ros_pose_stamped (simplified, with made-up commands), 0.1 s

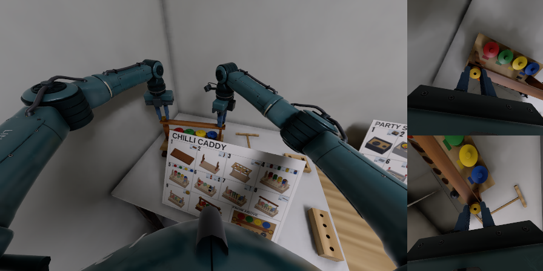R 603 -56 204, 0 0 -100, 89 -46 0, 24. L 635 211 204, 0 0 -100, 7 -100 0, 23. Base. Camera 112 3 567, 74 3 -67, 4 -100 0
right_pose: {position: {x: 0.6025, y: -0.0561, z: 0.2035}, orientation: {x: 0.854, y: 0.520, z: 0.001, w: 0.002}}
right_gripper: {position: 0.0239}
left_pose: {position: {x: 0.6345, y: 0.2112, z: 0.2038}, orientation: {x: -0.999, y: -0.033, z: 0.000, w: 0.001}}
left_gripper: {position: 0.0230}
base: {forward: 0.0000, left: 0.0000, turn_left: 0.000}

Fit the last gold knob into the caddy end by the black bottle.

right_pose: {position: {x: 0.6025, y: -0.0562, z: 0.2007}, orientation: {x: 0.902, y: 0.432, z: 0.002, w: -0.001}}
right_gripper: {position: 0.0342}
left_pose: {position: {x: 0.6344, y: 0.2113, z: 0.2021}, orientation: {x: -0.998, y: 0.067, z: -0.001, w: 0.001}}
left_gripper: {position: 0.0352}
base: {forward: -0.0001, left: -0.0001, turn_left: 0.000}
